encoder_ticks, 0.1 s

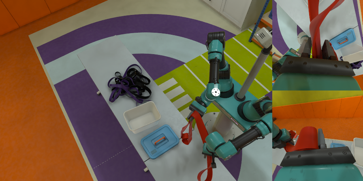R joints -39 20 101 62 -35 109, 616 29 535, 97 20 -14, 20 -98 1, 7. L joints -3 27 77 153 -73 48, 644 247 406, 10 10 -99, 63 -78 -2, 32. Camera 1119 397 1805, -24 -49 -84, -82 57 -10
1604,2277,3198,2751,1654,3290,7,2010,2354,2922,3783,1213,2599,32

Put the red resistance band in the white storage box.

1605,2274,3198,2754,1659,3292,5,2009,2354,2924,3772,1215,2603,68
